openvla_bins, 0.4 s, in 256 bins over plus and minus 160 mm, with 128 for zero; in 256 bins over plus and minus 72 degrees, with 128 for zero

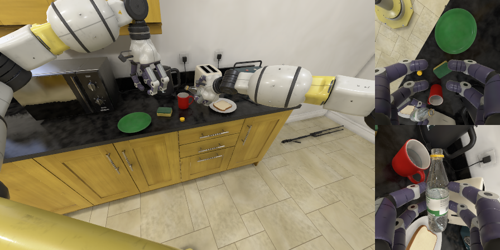R 93 -229 914, -31 -11 94, 21 -98 -4, 51, tips 29 -38 234, 29 39 234, -29 38 234, -29 -39 234. L -195 -183 704, 0 76 65, -75 -43 50, 45, tips 29 36 211, 29 -35 211, -29 -35 211, -29 35 211. Camera 1449, 0 -76 -66

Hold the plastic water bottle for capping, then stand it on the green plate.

132 124 121 126 116 141 46 128 128 128 128 128 128 128 128 128 128 128 128 128 128 128 128 128 128 57 128 128 128 128 128 128 128 128 128 128 128 128
